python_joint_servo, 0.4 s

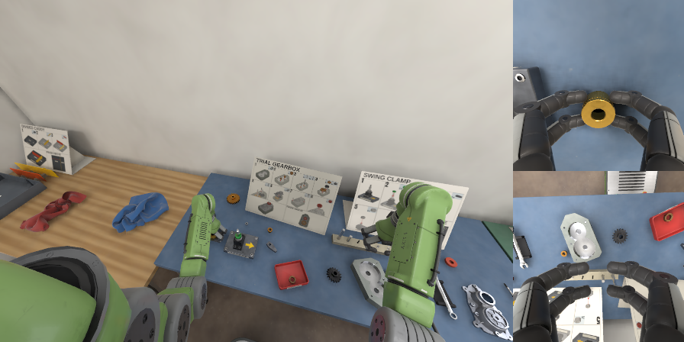R joints 15 -15 85 45 113 156 8, 486 -307 230, 0 0 -100, 0 100 0, 22, tips 18 -19 131, 18 19 130, -18 19 130, -18 -19 131. L joints 18 14 2 81 139 120 28, 492 330 4, 0 0 -100, 6 100 0, 28, tips 19 21 130, 18 -23 130, -18 -23 130, -18 23 131. Torso joints 831. Base. Camera 115 20 834, 72 18 -67, 24 -97 0
right.servo_j([0.264, -0.259, 1.487, 0.792, 1.973, 2.722, 0.138])
right.gripper.move(0.022)
right.move_thumb(0.018, -0.019, 0.131)
right.move_index(0.018, 0.019, 0.130)
right.move_middle(-0.018, 0.019, 0.130)
right.move_ring(-0.018, -0.019, 0.131)
left.servo_j([0.312, 0.246, 0.040, 1.414, 2.424, 2.097, 0.487])
left.gripper.move(0.028)
left.move_thumb(0.019, 0.021, 0.130)
left.move_index(0.018, -0.023, 0.130)
left.move_middle(-0.018, -0.023, 0.130)
left.move_ring(-0.018, 0.023, 0.131)
torso.move(0.831)
base.move(0.000, 0.000, 0.000)

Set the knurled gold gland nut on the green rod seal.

right.move_thumb(0.018, -0.020, 0.131)
right.move_ring(-0.018, -0.019, 0.130)
left.gripper.move(0.022)
left.move_thumb(0.019, 0.018, 0.131)
left.move_index(0.018, -0.021, 0.131)
left.move_ring(-0.018, 0.021, 0.131)
